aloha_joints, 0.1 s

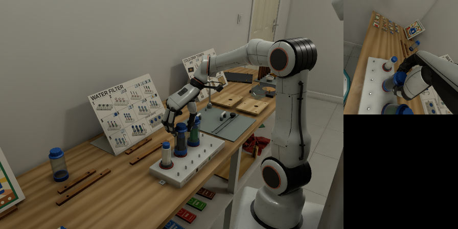R joints 40 3 110 16 82 -125, 482 -182 940, 0 0 -100, 70 72 0, 49, tips 21 31 176, 34 101 178, 9 101 178, -14 62 80, -31 60 72. Torso joints 386. Base. Camera 121 780 1517, 35 -83 -44, -92 -39 0
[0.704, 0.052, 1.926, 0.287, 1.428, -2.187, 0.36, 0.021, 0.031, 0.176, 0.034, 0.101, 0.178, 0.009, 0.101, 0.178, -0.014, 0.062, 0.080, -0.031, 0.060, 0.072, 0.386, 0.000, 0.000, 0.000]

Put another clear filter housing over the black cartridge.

[0.705, 0.048, 1.929, 0.290, 1.423, -2.178, 0.25, 0.024, 0.057, 0.170, 0.032, 0.087, 0.175, 0.008, 0.088, 0.175, -0.014, 0.062, 0.080, -0.031, 0.060, 0.072, 0.386, 0.000, 0.000, 0.000]
